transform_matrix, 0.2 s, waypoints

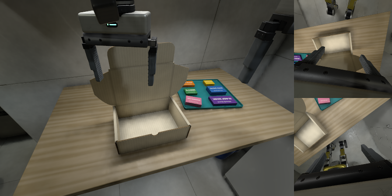R 353 -196 1170, 0 0 -100, 0 -100 0, 110. L 361 101 1142, 0 0 -100, 0 100 0, 110. Base. Head 9 39. Camera 125 13 1281, 77 12 -63, 15 -99 0
right matrix: 1.000 0.001 -0.001 0.353 0.001 -1.000 -0.001 -0.196 -0.001 0.001 -1.000 1.170; gripper: 0.110
left matrix: -1.000 0.000 0.001 0.361 0.000 1.000 -0.001 0.101 -0.001 -0.001 -1.000 1.142; gripper: 0.110
base: 0.000 0.000 0.000
head: 0.151 0.680

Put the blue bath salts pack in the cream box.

right matrix: 1.000 0.001 0.000 0.353 0.001 -1.000 0.000 -0.196 0.000 0.000 -1.000 1.170
left matrix: -1.000 0.000 0.000 0.361 0.000 1.000 0.000 0.100 0.000 0.000 -1.000 1.142
base: 0.010 0.001 0.114
